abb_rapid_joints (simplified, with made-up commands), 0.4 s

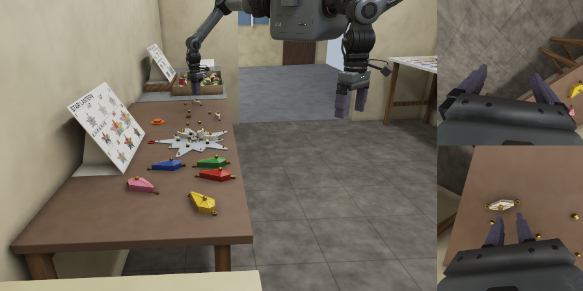R joints 64 103 -112 91 -42 5 72, 170 -670 87, 0 1 -100, -12 99 1, 29. L joints -4 108 -17 129 -62 1 37, 300 450 244, 0 0 -100, 100 0 0, 94. Torso joints 666. Base. Camera 1183 987 545, -53 -75 -39, -81 59 -4
T_ROB_R: MoveAbsJ [64.3,102.9,-112.3,91.4,-42.5,4.9,72.4], v10, fine, tool0;
T_ROB_R: g_MoveTo 28.5;
T_ROB_L: MoveAbsJ [-4.4,108.0,-17.0,128.5,-62.1,1.2,36.8], v10, fine, tool0;
T_ROB_L: g_MoveTo 94.0;
Set_torso [666.1];
Set_base [0.0,0.0,0.0];

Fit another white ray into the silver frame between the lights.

T_ROB_R: MoveAbsJ [63.1,101.5,-114.6,86.4,-39.2,7.8,72.6], v80, fine, tool0;
Set_base [0.1,0.2,0.0];
